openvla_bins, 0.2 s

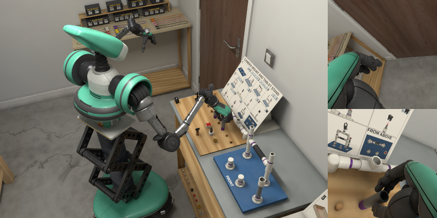R 343 62 1717, 8 74 66, 97 11 -24, 18, tips 15 30 124, 24 63 125, 6 64 125, -10 40 66, -22 39 59. L -98 -410 1964, 7 75 66, -63 55 -55, 96, tips 15 12 123, 21 -106 124, 4 -106 125, -13 -107 122, -28 -104 102. Base. Camera 1298, -7 -75 -66

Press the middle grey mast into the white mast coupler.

128 128 128 128 128 128 0 130 149 119 126 117 124 127 117 123 128 128 127 127 128 127 128 128 128 128 128 128 255 128 128 128 128 128 128 128 128 128 128 128 128 128 128 128 128 128 128
